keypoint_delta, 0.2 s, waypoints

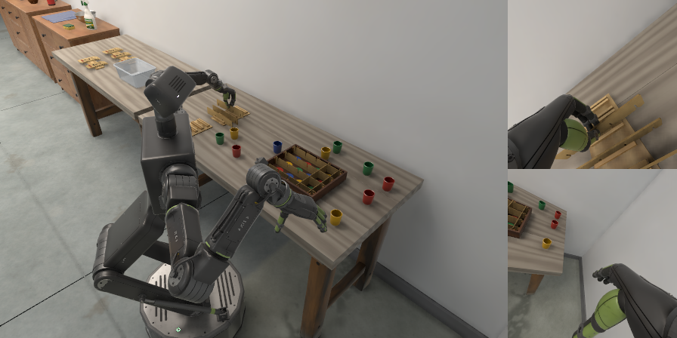R 119 719 666, 0 100 0, 98 0 22, 96, tips 15 -12 123, 21 106 124, 4 106 125, -13 107 122, -28 104 102. L -141 943 1786, 0 100 0, -74 0 -67, 0, tips 15 -40 124, 24 -53 125, 6 -53 125, -10 -42 57, -22 -41 51. Base. Camera 1012, 0 62 79, 100 0 0

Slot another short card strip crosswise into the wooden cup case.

R500500500 L499474500t501484494i498507497m500509495r500499499l501501501 B500500500
